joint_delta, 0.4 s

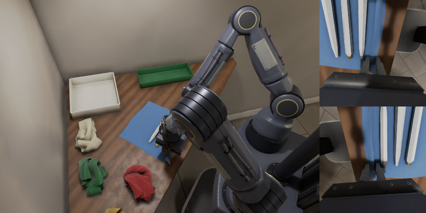R joints -4 49 22 115 -58 43 -17, 379 -56 13, 0 0 -100, 100 0 0, 18. L joints -17 43 -2 118 -38 30 -39, 379 104 13, 0 0 -100, -100 0 0, 17. Torso joints 461. Base. Camera 223 521 889, 28 -55 -78, -86 -50 4

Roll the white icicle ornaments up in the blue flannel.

R506506500486504505487497 L509508503485502506490498 B500500500
